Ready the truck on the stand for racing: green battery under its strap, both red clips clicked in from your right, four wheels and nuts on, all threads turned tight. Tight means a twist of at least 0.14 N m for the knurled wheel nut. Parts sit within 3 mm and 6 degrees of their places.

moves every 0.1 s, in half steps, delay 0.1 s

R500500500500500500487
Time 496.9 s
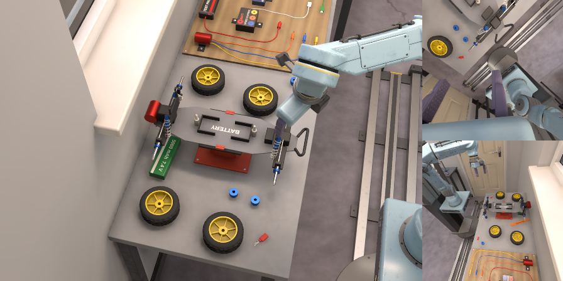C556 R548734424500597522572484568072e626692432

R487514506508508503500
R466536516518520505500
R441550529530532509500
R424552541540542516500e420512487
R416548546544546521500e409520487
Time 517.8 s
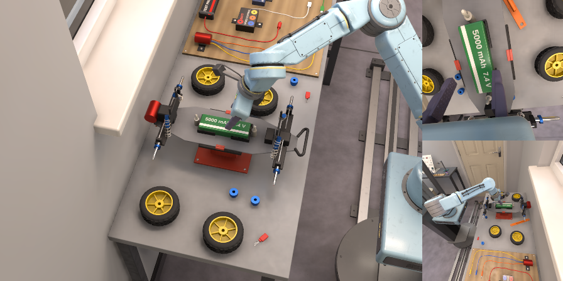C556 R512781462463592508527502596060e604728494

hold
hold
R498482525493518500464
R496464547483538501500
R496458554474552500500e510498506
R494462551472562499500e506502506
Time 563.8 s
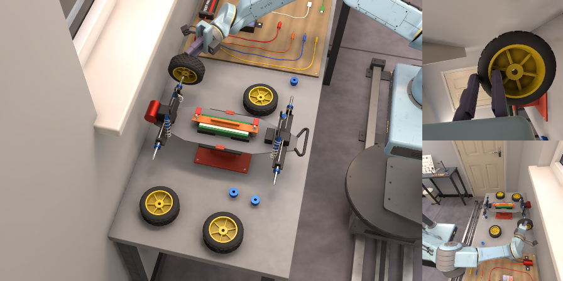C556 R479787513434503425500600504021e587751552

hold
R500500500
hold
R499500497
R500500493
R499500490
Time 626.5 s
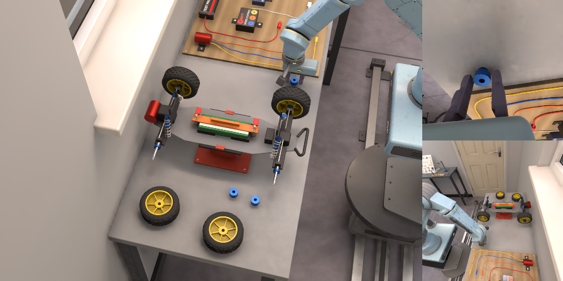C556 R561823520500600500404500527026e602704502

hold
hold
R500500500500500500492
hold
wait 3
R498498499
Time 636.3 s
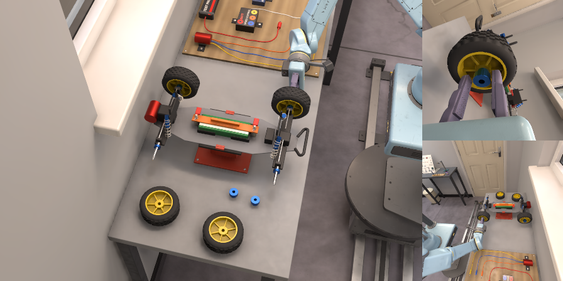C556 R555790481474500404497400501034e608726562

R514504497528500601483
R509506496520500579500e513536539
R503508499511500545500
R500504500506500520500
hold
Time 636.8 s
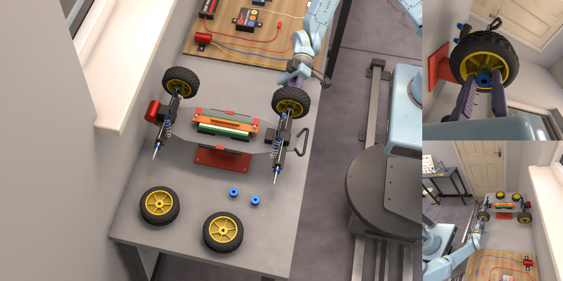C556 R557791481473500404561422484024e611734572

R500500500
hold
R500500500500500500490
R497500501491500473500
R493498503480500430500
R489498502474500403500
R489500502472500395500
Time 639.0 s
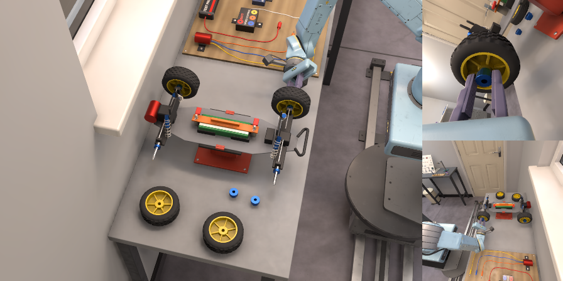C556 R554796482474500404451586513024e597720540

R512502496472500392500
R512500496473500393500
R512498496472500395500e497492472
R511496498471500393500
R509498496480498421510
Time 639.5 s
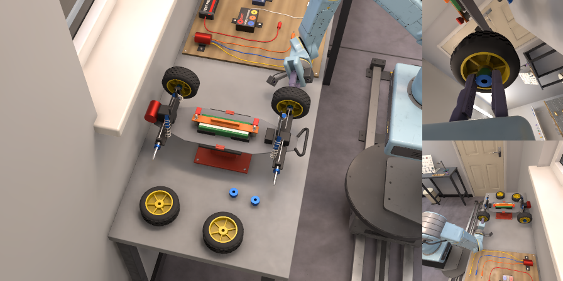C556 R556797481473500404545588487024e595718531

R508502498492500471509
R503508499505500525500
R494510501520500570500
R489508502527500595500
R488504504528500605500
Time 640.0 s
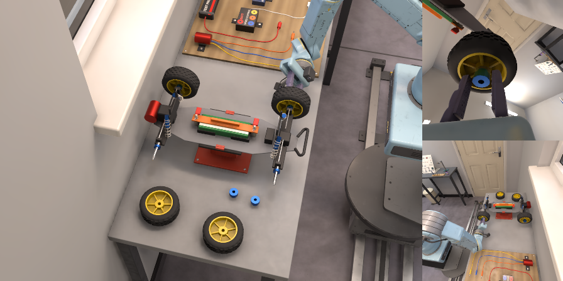C556 R557798481474500404545588488033e594719532

R485502505528500605500
R485500505529500604500
R485496505528500601500
R487492506529500604500
R489490502529500604500
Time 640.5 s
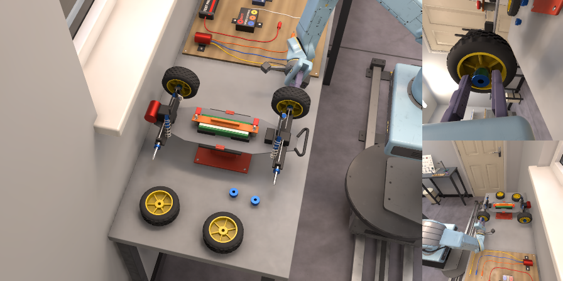C556 R554798482474500404460591511033e596721539

R492488502528500605500
R493488503527498603500e516506539
R496488502527500603500
R499486502528500605500
R503486499529500604500
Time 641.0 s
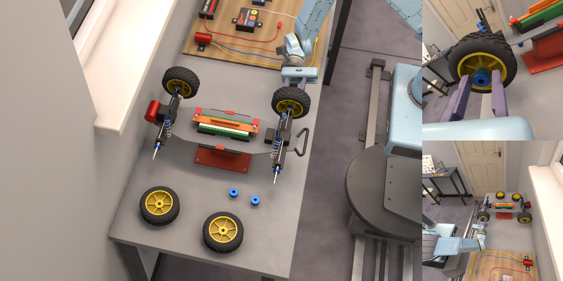C556 R551794482473500404404513526033e600722548

R506486499528500601500
R507486497529500604500
R508488498529500604500
R511492498529500604500
R514494497528500605500
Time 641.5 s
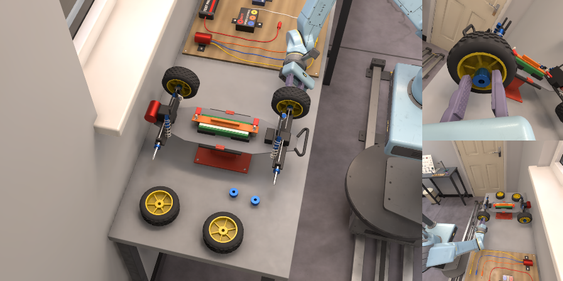C556 R553791482473500404438423517033e605723556

R514496497528500605500
R511500498524500584484
R507506500515500550500
R503506499505500522500
hold
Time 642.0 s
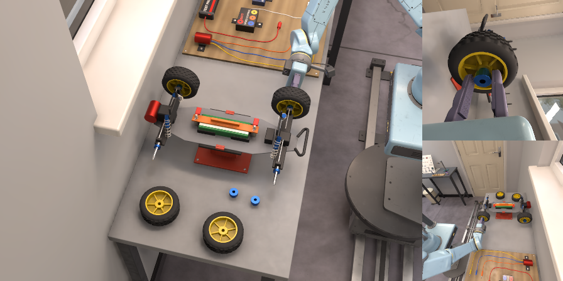C556 R556791481474500404513401496025e609728565

hold
hold
R500500500500500500490
hold
hold
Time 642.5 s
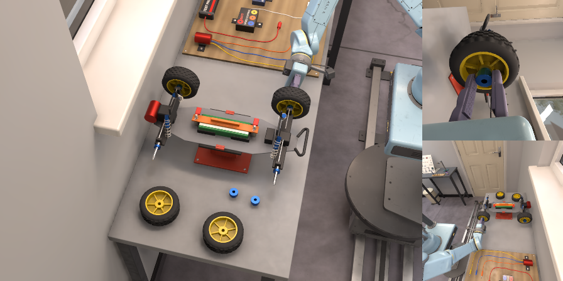C556 R556791481473499404516401496024e609728565

R494500501489500457500
R492502502477500414500
R489504502473500397500
R489506502473498397500
R492508502472500395500
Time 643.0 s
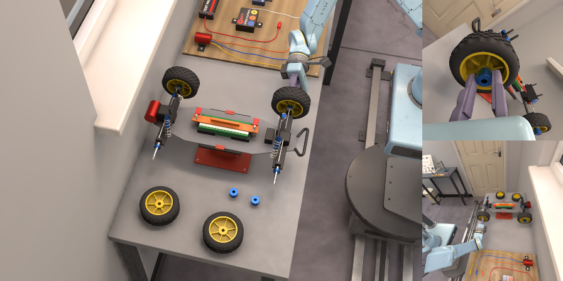C556 R554791482474499404458410512024e606725560

R492510502473500397500
R494512501474500396500
R496512500474500396500
R497512501471500396500
R500514500472500395500
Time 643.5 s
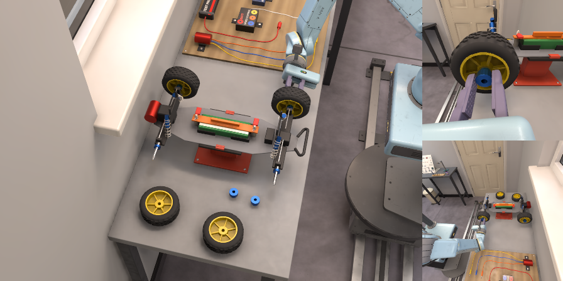C556 R552794482473500404404497527024e601722549

R503514499471500389500e485498471
R506512499471500389500
R507512497471500389500
R509510496472500392500
R511508498470500391500
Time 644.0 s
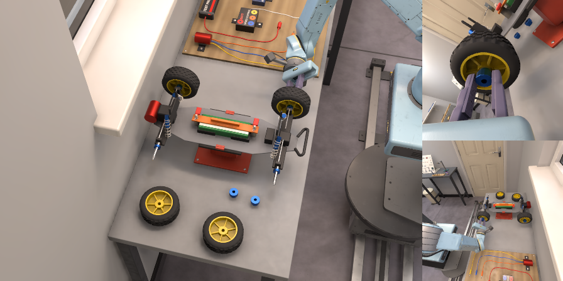C556 R554796482473500404449585514024e597720540

R512506496470500391500
R512502496472500392500
R512500496471498389500
R512498496472500392500
R509496496472500395500
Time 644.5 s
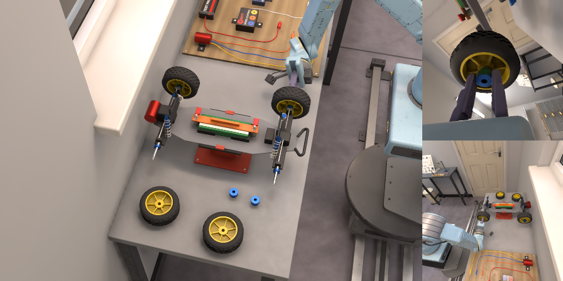C556 R556796481473500404546588487024e595718531

R508498498480500423510
R507504497492500471509
R503508499507500526500
R496508502519500571500
R491506504527500595500
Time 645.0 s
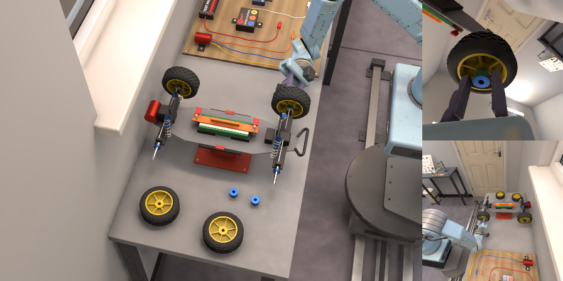C556 R557797480473500404560578483033e594718529

R486506503530500602500
R485502502528500605500e506512539
R485500505528500605500e509512541
R487496506529500604500
R488492504529500604500
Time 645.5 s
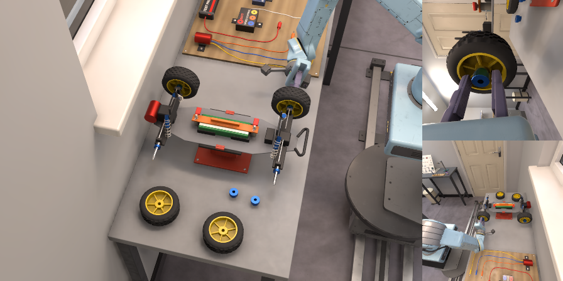C556 R554798481473500404469595509033e595721538

R488490504527498603500
R491490504527498603500
R494488501527500603500
R497486501527500603500
R499486502529500604500
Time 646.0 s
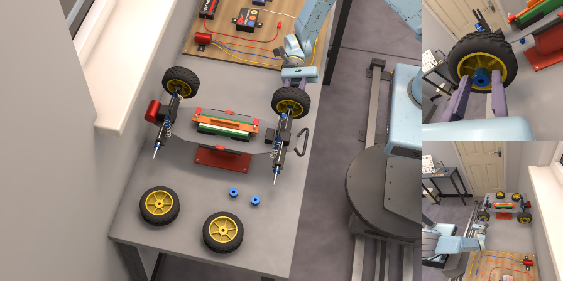C556 R551794482474500403404513526033e600722548

R500486500527500603500
R506486499528500605500
R508486498529500604500
R510488499529500604500e521508537
R511492498529500604500e521514542
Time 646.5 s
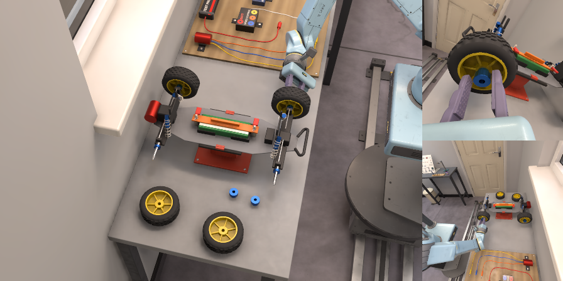C556 R552791482474500404432429519033e604723554

R514494497529500604500
R514496497529500604500
R511500498523500583484
R506506499513500551500
R501506498505500522500
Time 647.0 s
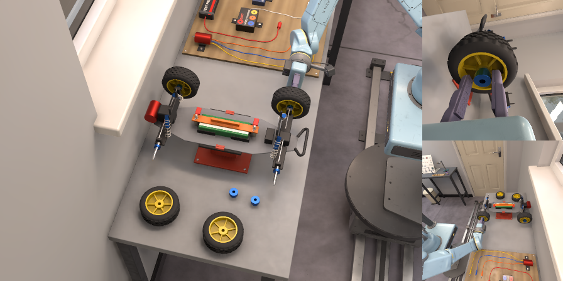C556 R556790481474500404511401497029e609727564

hold
hold
hold
hold
R494500501489500457490
R492502502478500415500
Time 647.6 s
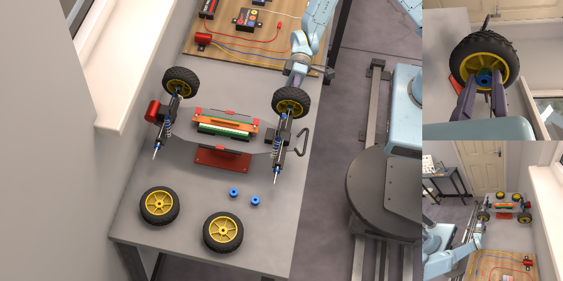C556 R556791481474499404513401497024e609729566

R489504502473500397500
R489506502473500397500
R492508502474500396500
R492510502472500395500
R494512501472500395500
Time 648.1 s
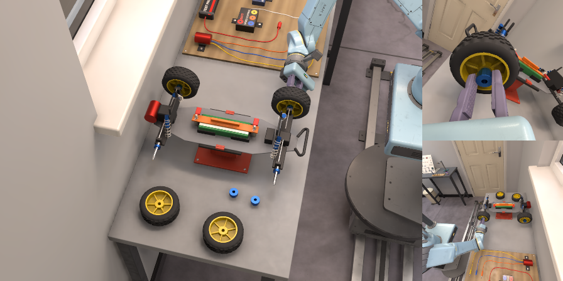C556 R553792482474500404428433520023e605723556

R496512500472500395500
R497514501473500397500
R500514500472500392500
R503514499472500392500
R506514499471500389500
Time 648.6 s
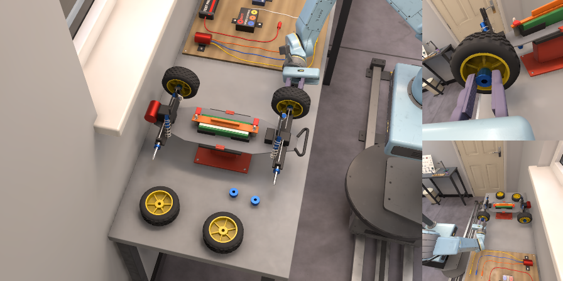C556 R552794482474500404408529525023e600721547

R508512498472500392500
R509510496471500389500
R511508498471500389500
R512506496470500391500
R512502496471500393500
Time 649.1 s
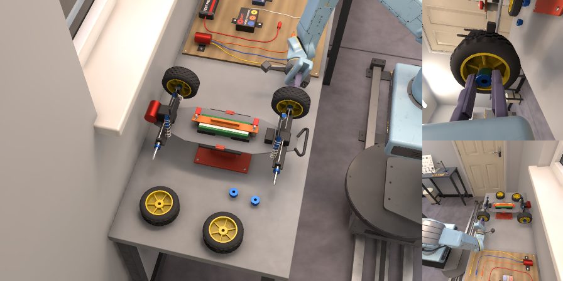C556 R554797481473500404478597506023e596720538

R514500497470498391500
R512498496472498392500
R511496498472500395500e498490470
R509498496479500425510e499494483
R508504498494500472500
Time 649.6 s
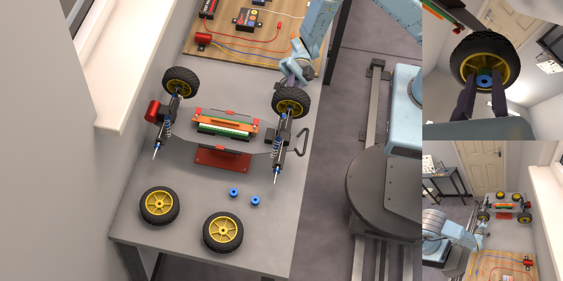C556 R557796480473500404568571481024e594718529

R503508499507500526500
R494508501519500571500
R489508502526500597500
R488504504529500604500
R485502505529500604500
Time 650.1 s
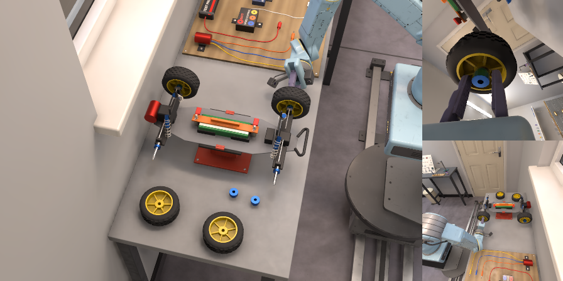C556 R556798480473500404527596492034e594719532

R485500505528500605500
R485496505529500604500
R488492504528500605500
R491490504527500603500
R491490504529500604500e515504536
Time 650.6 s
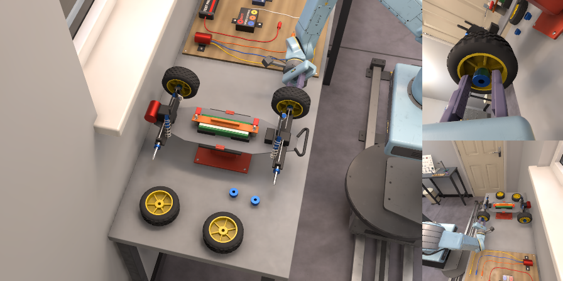C556 R553797481474500404436574517034e596721541

R493488503529500604500
R496486502528500605500
R498484499528500605500
R501484498530500602500
R504486500529500604500
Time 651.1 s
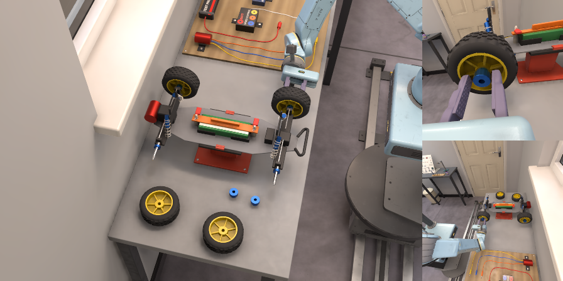C556 R551793482473499404405482526034e601722550

R507488500527500603500
R510490499529500604500
R512490496529500604500
R514494497529500604500
R514498497529500604500e521522542
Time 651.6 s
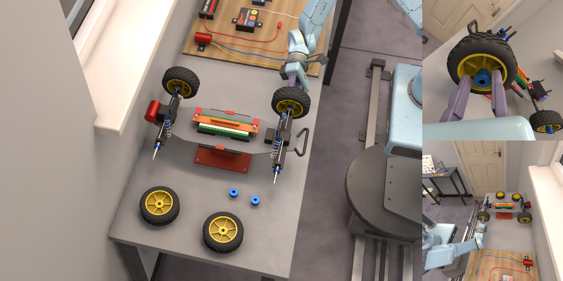C556 R554790481474500404464407510034e606724558

R511500498523500586483
R506504499514500549500
R501506498506500520500
R501500498502500508500
R500500500
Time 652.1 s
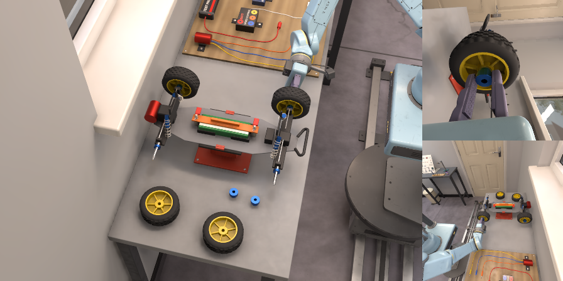C556 R556791481473500404516401496024e609729565

hold
R500500500498500499490
hold
hold
R496500500489500457500
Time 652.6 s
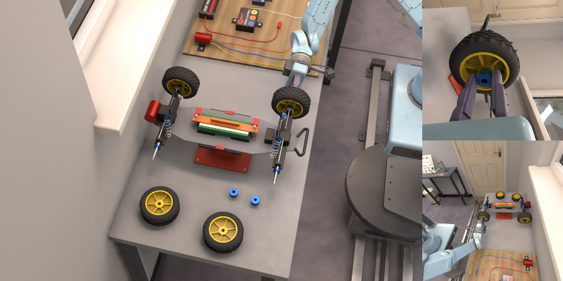C556 R556791481473500404516401496023e609729565

R492502502478500415500
R489504502473500397500
R490506501471500396500
R492508502473500397500
R492510502473500397500
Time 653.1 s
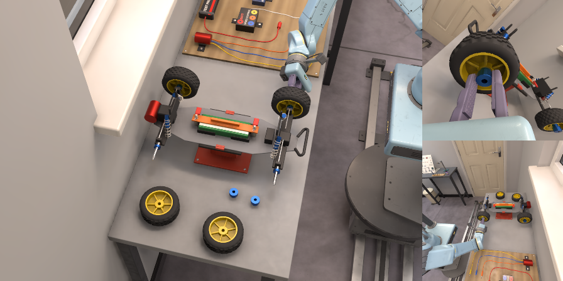C556 R553791481474500404443420516023e606724558

R494510501472500395500
R496512500471500393500
R498514499471500393500
R501514498472500392500
R503514499472500395500
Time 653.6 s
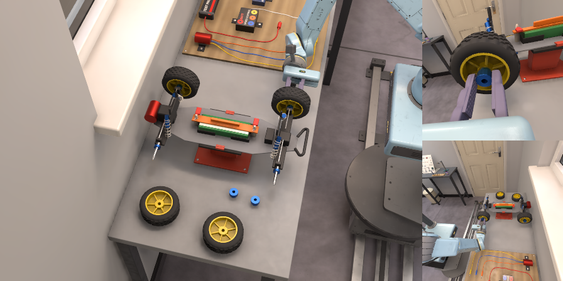C556 R552794482473500404404509526023e601722549

R506512499472500392500
R507512497472500392500
R509510496471500393500
R511508498471500393500
R512506496471498389500
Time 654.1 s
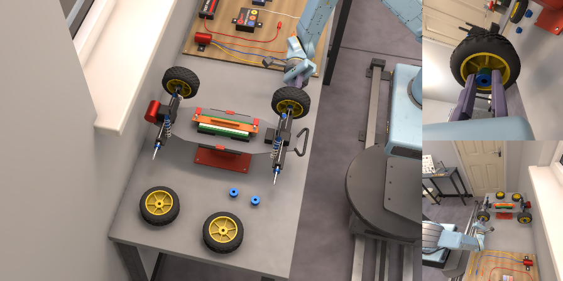C556 R554797481473500404457590512024e597720540

R512502496472498395490
R507500497481500429500
R503500499491502466500
hold
R500502500499500497500
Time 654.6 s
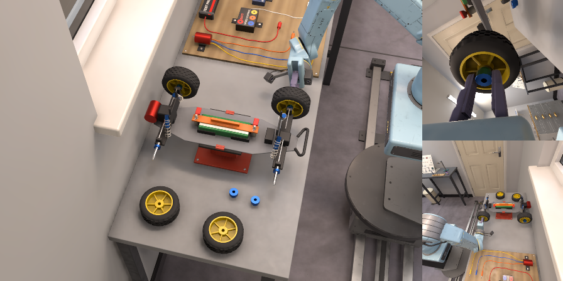C556 R556797481473500404520598494024e595719533

hold
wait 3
R501500498495500475500
R504498498489500455500
R504498498490500463500
R503498499496500481500
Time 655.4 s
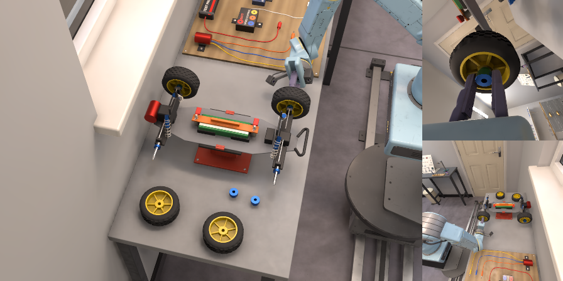C556 R556797481474500404536593490024e595718532

R501500498
R501500498498500496500
hold
hold
R500502500500500500511
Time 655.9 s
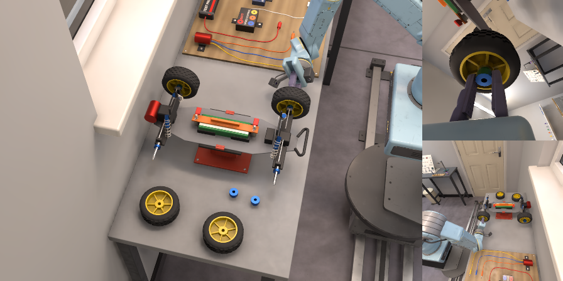C556 R556796480473500404544589488023e595718531

hold
R503504499
R504506500
R506504513
R509502527
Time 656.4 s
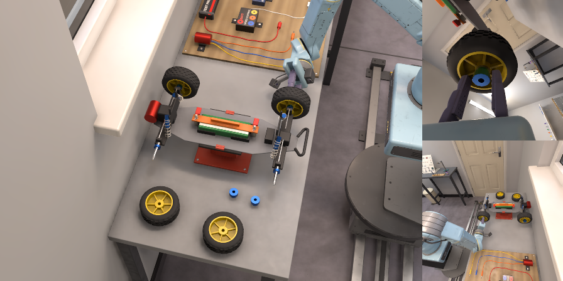C556 R557797481473500404544589488035e594719531

R509500534e511500531
R508500531
R504500519
hold
R500500500
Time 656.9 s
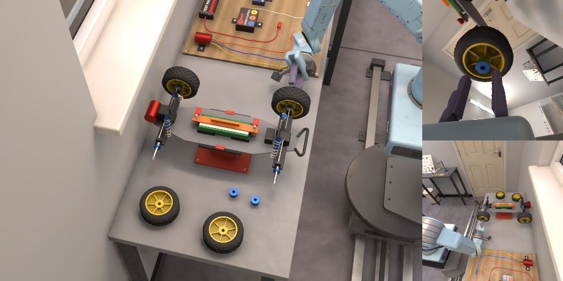C556 R559797488473500404544589488035e597719537

hold
R499500502502500504500
R493494503511502519500
R486490503522502536500
R483486504531502548500
R480486506538500555500
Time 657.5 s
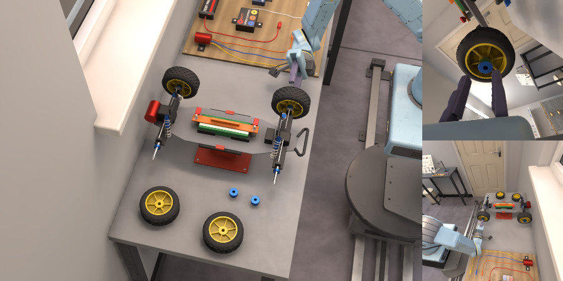C556 R558796488472504404530595496035e598716536

R482486505541498559500
R482488505542494560500
R482490505541492559500
R485490505542490557500
R487490506543486556500
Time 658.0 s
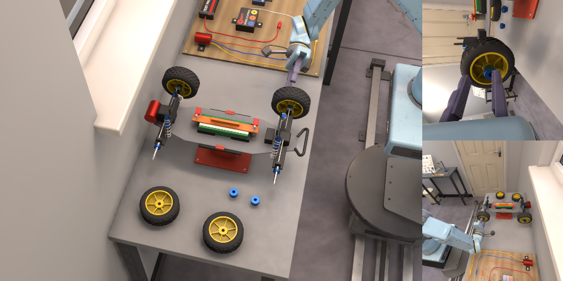C556 R552793490467525409471589535035e606706530

R487490506543484556500
R485490505544482554500
R485492505545480552500
R487490506545476552500
R487492506544474550500
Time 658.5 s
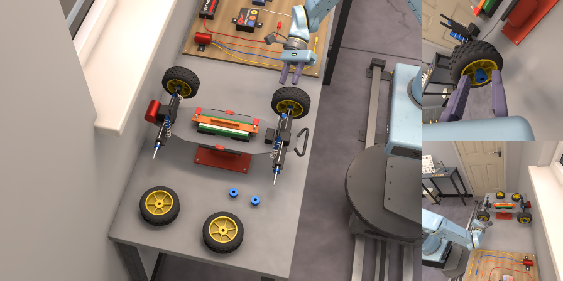C556 R548790491464544418427542554035e612699524

R487492506545472548500
R487490506545470548500
R488490507546468546500
R488492507546466543500
R488492504545462541500
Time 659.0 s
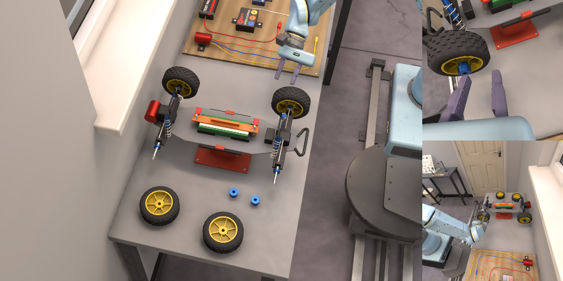C556 R545788493463559428408489539035e617695521

R487490506546460539500
R488490507547460537500
R488490507547458535500
R487490506545456534500
R487490506544454531500
